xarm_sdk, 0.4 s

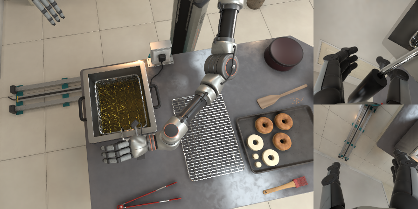R 638 -204 344, 0 0 -100, 0 100 0, 126, tips 0 -75 145, 23 74 147, 0 74 147, -23 74 147. L 862 361 234, 80 -60 1, -25 -35 -91, 46, tips 0 36 145, 23 -28 147, 0 -28 147, -23 -28 147. Base. Camera 806 549 1027, -24 -21 -95, -68 74 0
right.set_servo_cartesian([638.0, -203.7, 343.9, -180.0, 0.0, -180.0])
right.set_gripper_position(850)
right.move_thumb(0.0, -75.3, 145.1)
right.move_index(23.0, 73.6, 146.7)
right.move_middle(0.0, 73.6, 146.7)
right.move_ring(-23.0, 73.6, 146.7)
left.set_servo_cartesian([862.2, 361.4, 233.8, -89.5, -25.1, -126.8])
left.set_gripper_position(310)
left.move_thumb(0.0, 35.8, 145.5)
left.move_index(23.0, -27.9, 146.8)
left.move_middle(0.0, -27.9, 146.8)
left.move_ring(-23.0, -27.9, 146.8)
base.move(0.0, 0.0, 0.0)

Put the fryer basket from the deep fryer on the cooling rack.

right.set_servo_cartesian([638.2, -203.7, 343.7, -180.0, 0.0, -180.0])
left.set_servo_cartesian([862.0, 361.4, 234.1, -89.6, -28.3, -126.7])
left.set_gripper_position(201)
left.move_thumb(0.0, 26.5, 145.5)
left.move_index(23.0, -20.0, 146.8)
left.move_middle(0.0, -20.0, 146.8)
left.move_ring(-23.0, -20.0, 146.8)
base.move(0.2, -0.1, 0.0)
